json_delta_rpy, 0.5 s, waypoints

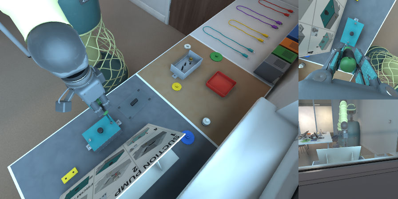R 710 -388 224, 0 0 -100, -100 10 0, 31. Camera 960 -454 645, -28 37 -89, 80 60 -1

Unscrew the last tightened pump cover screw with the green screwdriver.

{"arm": {"position": {"x": 0.5, "y": 0.2, "z": -1.0}, "rotation": {"roll": -0.3, "pitch": -0.1, "yaw": -44.9}, "grip": 0.19}}
